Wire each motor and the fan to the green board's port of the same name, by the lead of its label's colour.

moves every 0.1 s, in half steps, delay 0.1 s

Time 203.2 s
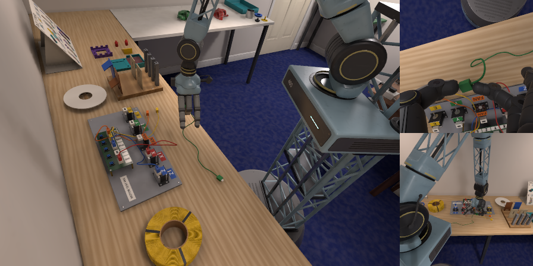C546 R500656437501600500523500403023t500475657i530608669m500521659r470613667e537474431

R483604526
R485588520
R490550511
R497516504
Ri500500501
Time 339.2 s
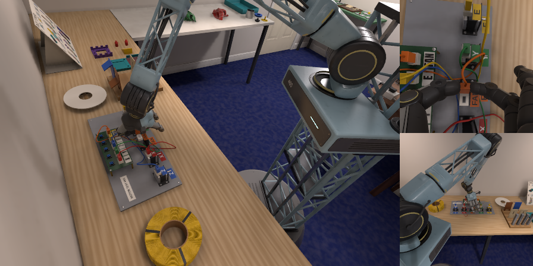C546 R454671413485592536585494552014t500478657i530598675m500515660r470598675e512514438

R503500496490500494500
R504498494479500488500
R506498495464502480500
R507498492457504474500
R504498494458502478500
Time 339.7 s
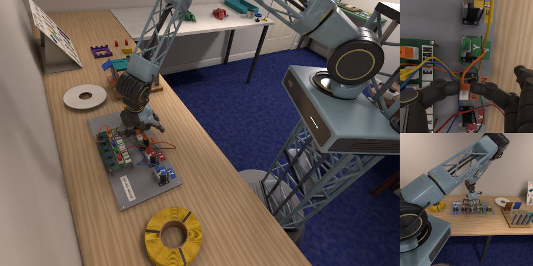C546 R455670411495598520585494552014t500478657i530598675m500515660r470598675e514516448

R502498495467502482500
R503500496480500492500
R501500497492500497500
R500500500
hold
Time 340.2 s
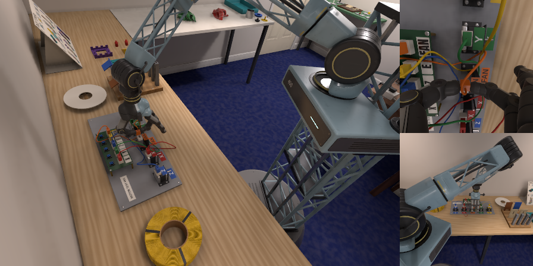C546 R456670409505600501585495552014t500478657i530598675m500515660r470598675e518524466

R501500502t500504499m500495498r500499500
R501496502t500505498i500498500m500493497r500498500
R500492500500502500500i500498501r500498501
R499482498500506500500t500506498i500498501m500491497r500498501
R501472497500512500500
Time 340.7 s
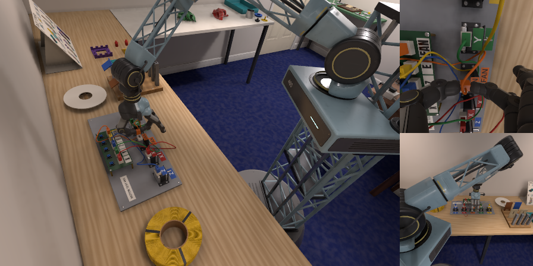C546 R456669410505600501586496551013t500479657i530596675m500515660r470596675e518524466

R503468496503528501500m500491496
R503474496503546501500i500499500
R501484493504560500500
R504494494504564500500
R504498494504566500500
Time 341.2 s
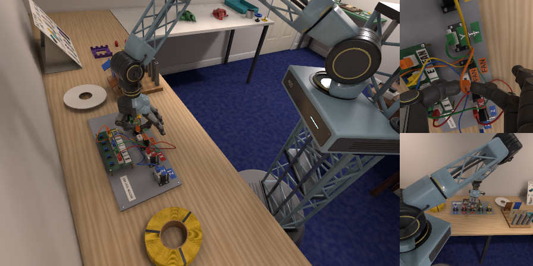C546 R456663408505600501598495517013t500479657i530595676m500515660r470595676e520517463

R504498494504566500500
R502500495506566499500
R501500493505566497500
R503500492504566498500
R504500494504566498500
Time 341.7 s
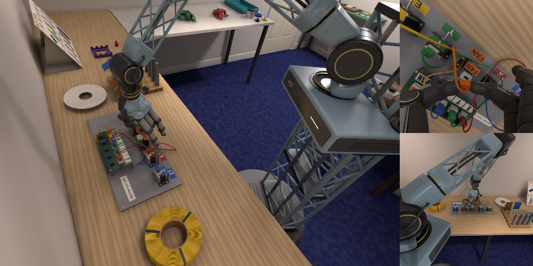C546 R457663406507600502588495452013t500479657i530595676m500515660r470595676e518511452

R504502494505566497500
R501506493503562496500
R499516494503552496500
R497524495502538499500
R498522496503522501500
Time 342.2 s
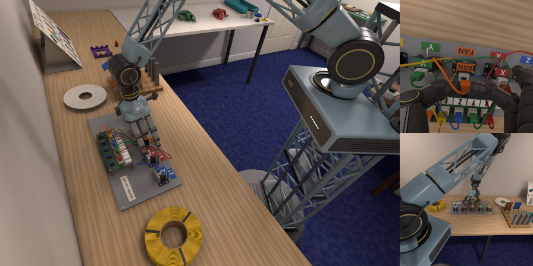C546 R458665405510599500557494418013t500479657i530595676m500515660r470600674e516510448

R503516501
R504510503
R503506505
Rt500505498
hold
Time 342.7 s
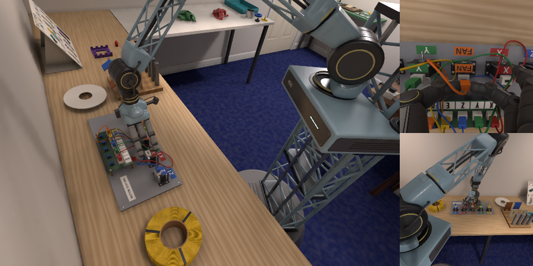C546 R458668405510600500551495414013t500479657i530595676m500515660r470595676e515512446

hold
R499500498
hold
Rm500490495
Rt500509496i500504499m500484492r500503498
R500502500501500497500t500515492i500504498m500476485r500504498
